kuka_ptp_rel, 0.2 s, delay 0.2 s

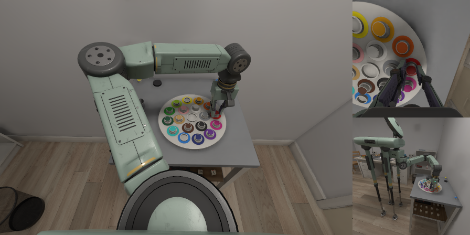R joints -36 105 90 115 76 84 97, 635 -169 839, 0 0 -100, 8 -100 0, 24. Torso joints 603. Base. Head 1 53. Camera 228 2 1325, 60 1 -80, 2 -100 0

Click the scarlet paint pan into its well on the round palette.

PTP_REL {A1 -0.32, A2 0.86, A3 -1.38, A4 0.00, A5 -1.25, A6 0.83, A7 0.14}
GRIP(0.0)
